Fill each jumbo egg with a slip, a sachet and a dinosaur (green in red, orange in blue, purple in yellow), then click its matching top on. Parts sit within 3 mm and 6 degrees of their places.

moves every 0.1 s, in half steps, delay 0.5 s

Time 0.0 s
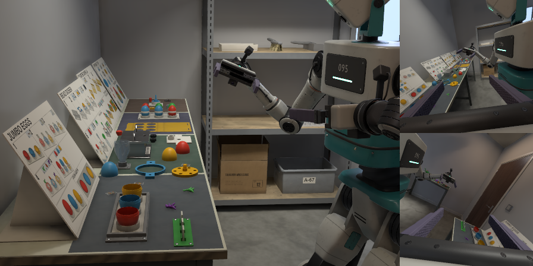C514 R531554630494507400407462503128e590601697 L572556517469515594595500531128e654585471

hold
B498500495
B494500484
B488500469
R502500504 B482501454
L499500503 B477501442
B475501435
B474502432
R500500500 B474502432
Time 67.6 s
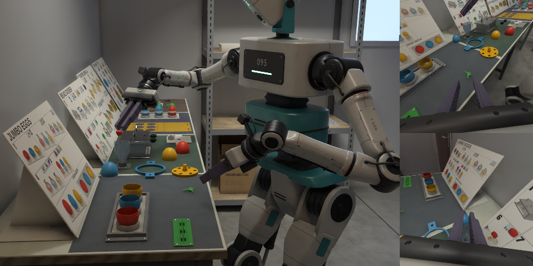C514 R433596637461557428412500548015e500569748 L509618575438561548561500579037e622598534

L465524524500492500500
L455528534500492500500
L451530536500490500500
L454530533498492501500
L461526529498494501500
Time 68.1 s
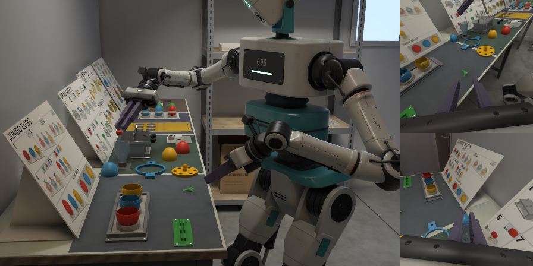C514 R433596637461557428412500548015e500569748 L511618575438561549562500578037e625597533

L469522523
L475518517
L485514510
L493510504
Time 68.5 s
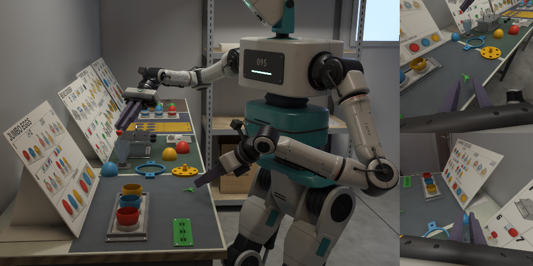C514 R433596637461557428412500548015e500569748 L502624582436561546557499582034e617604540

hold
hold
L500500500500500500497
hold
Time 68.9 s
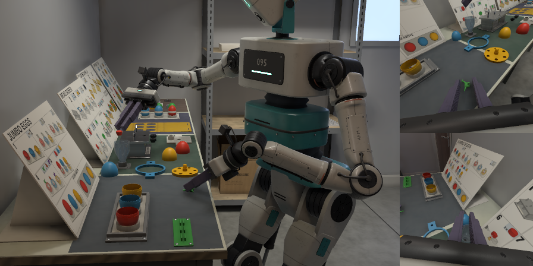C514 R433596637461557428412500548015e500568748 L495630587434562543555500583034e610609545

hold
hold
L500500500500500500497
hold
L500500500500500500497
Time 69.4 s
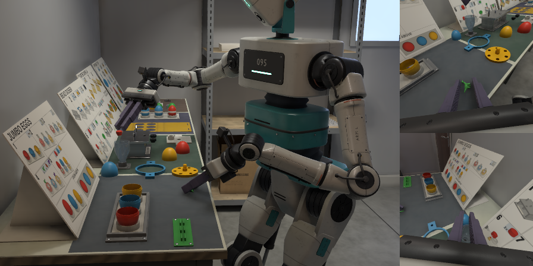C514 R433596637461557428412500548015e500569748 L494631588434562543555500583034e609609546

hold
L500500500500500500497
hold
L500500500500500500497
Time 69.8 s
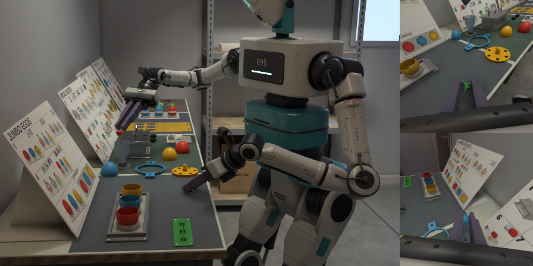C514 R433596637461557428412500548015e500569748 L494631588434562543555500583028e609609546

hold
L500500500500500500497
hold
L500498500500500500497
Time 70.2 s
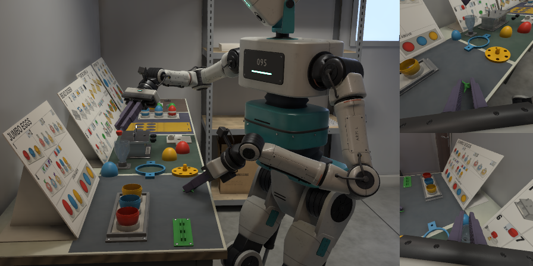C514 R433596637461557428412500548015e500569748 L494631588434562543555500583022e609609546

L500480500
L502460499
L505442497
L508432494
L510440493
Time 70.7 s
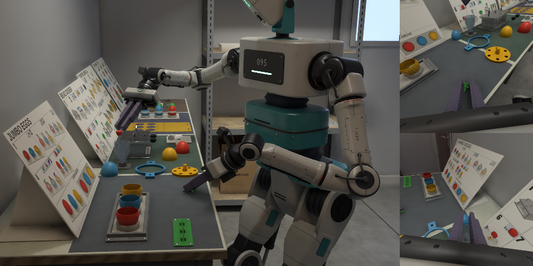C514 R433596637461557428412500548015e500569748 L494631588434562543555500583017e609609546

L509456495e488496490
L505476497
hold
hold
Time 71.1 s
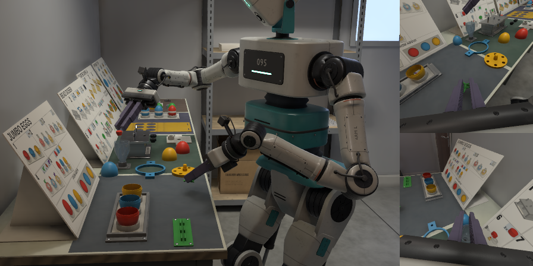C514 R433596637461557428412500548015e500569748 L494621587434561543555500583017e607608544

hold
L484500477501498502500
L468500451
L458498430503496501500
